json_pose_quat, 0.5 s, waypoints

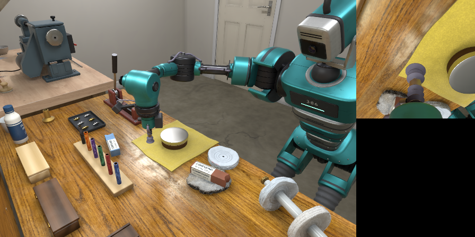R 528 -280 79, 0 1 -100, -63 -78 -1, 40. Camera 853 246 508, -55 -67 -50, -76 64 -2
{"arm": {"position": [0.528, -0.280, 0.079], "rotation": [0.003, -0.942, 0.335, 0.002], "gripper": 0.040}}

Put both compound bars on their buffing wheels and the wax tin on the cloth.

{"arm": {"position": [0.581, -0.417, 0.080], "rotation": [0.000, -0.943, 0.332, 0.000]}}
